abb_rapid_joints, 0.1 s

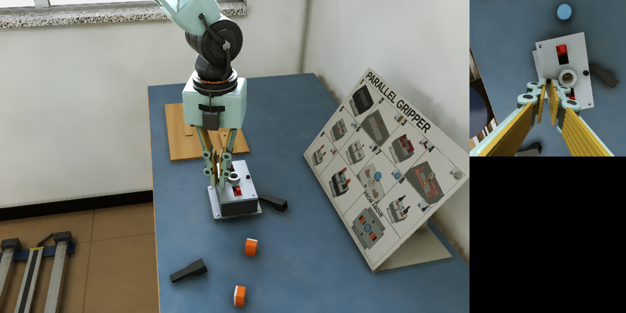R joints -17 36 107 0 36 -53, 742 212 97, 1 0 -100, 94 -35 1, 7. Torso joints 22. Camera 628 -513 710, 16 78 -60, 98 -20 1
MoveAbsJ [-16.6,36.5,107.0,-0.2,35.8,-52.9], vmax, fine, tool0;
g_MoveTo 7.5;
Set_torso [22.3];

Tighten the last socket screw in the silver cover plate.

MoveAbsJ [-16.9,36.4,107.0,-0.1,36.2,-33.2], vmax, fine, tool0;
g_MoveTo 0.0;
